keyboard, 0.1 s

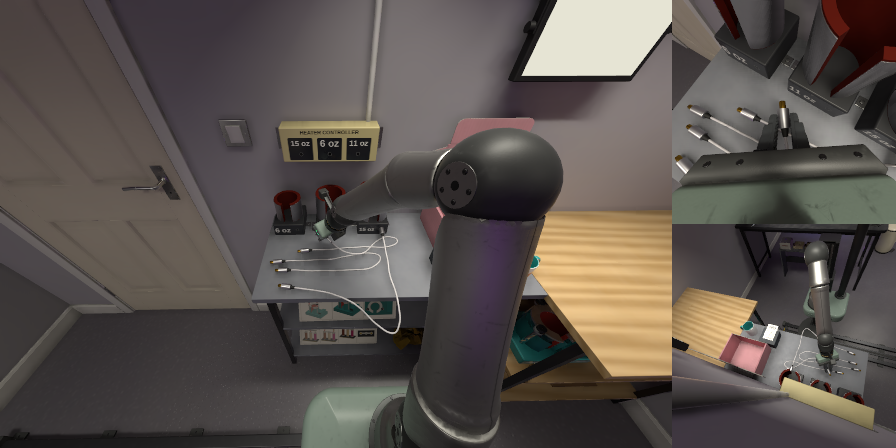R -40 542 536, -30 83 46, 80 -5 60, 17. Base. Head -1 43. Camera 1471, 0 68 73, 100 0 0

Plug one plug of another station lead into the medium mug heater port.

> d9 f4 s3 e6 x16
